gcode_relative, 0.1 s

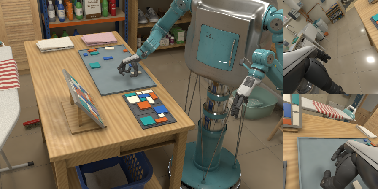R 331 -390 898, 30 10 -95, 26 -97 -2, 20, tips 17 22 107, 17 71 107, 6 43 74. L 361 252 1006, -3 0 -100, -100 0 3, 96, tips 15 12 123, 21 -106 124, 4 -106 125. Base. Camera 1524 619 1782, -67 -51 -54, -62 78 3

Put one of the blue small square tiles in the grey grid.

T1 G91 G1 X-18.4 Y-17.3 Z-1.0 A-0.1 B0.0 C-5.4 S19.6
